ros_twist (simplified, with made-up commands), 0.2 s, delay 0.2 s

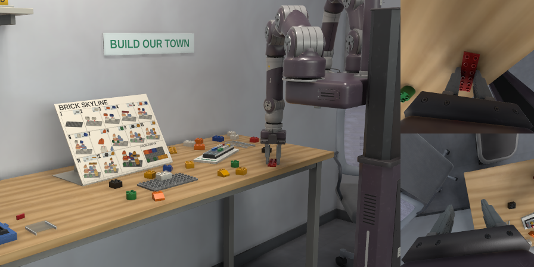R 330 -374 980, 0 0 -100, 0 100 0, 63. L 324 -20 792, 0 0 -100, -85 -52 0, 31. Base. Camera -785 1471 1261, 70 -69 -19, -70 -71 -1

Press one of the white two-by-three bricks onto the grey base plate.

right_twist: {linear: {x: 0.038, y: -0.038, z: -0.057}, angular: {x: 0.01, y: 0.00, z: 0.58}}
right_gripper: {position: 0.063}
left_twist: {linear: {x: 0.020, y: 0.035, z: 0.094}, angular: {x: 0.01, y: 0.00, z: 0.00}}
left_gripper: {position: 0.000}
cmd_vel: {linear: {x: 0.000, y: 0.000}, angular: {z: 0.00}}
